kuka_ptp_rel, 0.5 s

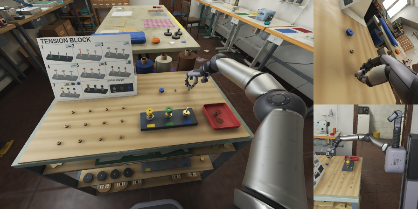R joints 114 40 47 53 -33 -51 -45, 651 -261 42, 1 1 -100, 80 60 2, 10, tips 13 27 104, 20 50 106, 6 50 105, -8 34 49. Torso joints 619. Base. Head -7 47. Camera 130 -11 472, 68 -8 -73, -12 -99 0

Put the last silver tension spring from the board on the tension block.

PTP_REL {A1 13.32, A2 10.00, A3 -1.03, A4 21.48, A5 -7.28, A6 -1.75, A7 4.07}
GRIP(0.0)
SET_ring({ring_x 0.0, ring_y 1.0, ring_z -1.5})
